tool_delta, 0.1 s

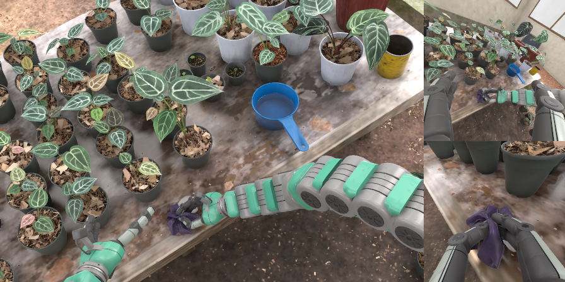R -179 1332 605, -81 57 11, 13 0 99, 0, tips 0 -8 146, 12 3 147, -12 4 147. L -268 985 444, 16 39 91, 92 -39 1, 126, tips 0 75 145, 12 -74 147, -12 -74 147. Camera 1355, -6 84 54, 100 7 0

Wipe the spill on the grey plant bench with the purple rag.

R500500501500500500500t500530481i500475485m500478487 L500500500
